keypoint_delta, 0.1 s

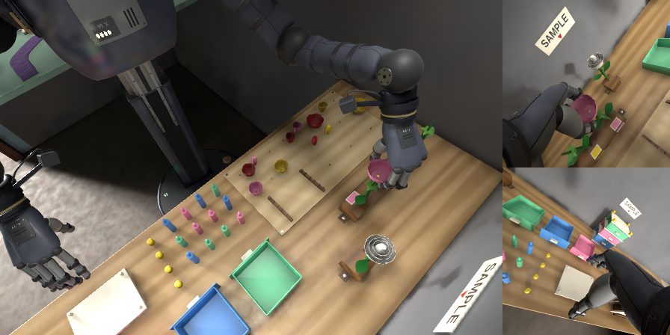R -418 528 138, 0 100 0, 54 0 -84, 96, tips 15 -12 123, 21 106 124, 4 106 125, -13 107 122, -28 104 102. L 234 542 296, -6 100 7, -30 -8 95, 29, tips 16 -25 124, 23 -71 126, 6 -68 125, -10 -42 60, -21 -41 54. Base. Camera 742, -8 85 52, 100 10 0

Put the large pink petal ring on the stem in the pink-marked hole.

R500500500 L500508501505502486497499513t501496500i500503499m500500500r500500499l501500500 B500500500
